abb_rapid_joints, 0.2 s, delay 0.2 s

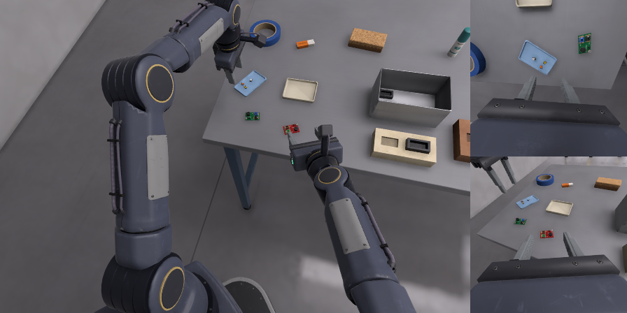R joints -33 78 21 61 27 7 108, 508 385 94, 25 83 -50, 96 -29 0, 60. L joints 50 41 8 51 -21 68 -88, 445 670 99, 7 8 -99, -72 -69 -11, 50. Torso joints 523. Camera 248 78 755, 10 45 -89, 90 -42 -12
T_ROB_R: MoveAbsJ [-33.0,78.4,20.6,61.4,27.2,6.8,108.4], vmax, fine, tool0;
T_ROB_R: g_MoveTo 60.0;
T_ROB_L: MoveAbsJ [50.0,41.1,7.6,50.9,-20.7,68.2,-87.9], vmax, fine, tool0;
T_ROB_L: g_MoveTo 50.0;
Set_torso [523.3];

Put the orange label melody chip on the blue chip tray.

T_ROB_L: MoveAbsJ [50.0,40.8,7.7,51.0,-20.6,68.5,-88.0], vmax, fine, tool0;
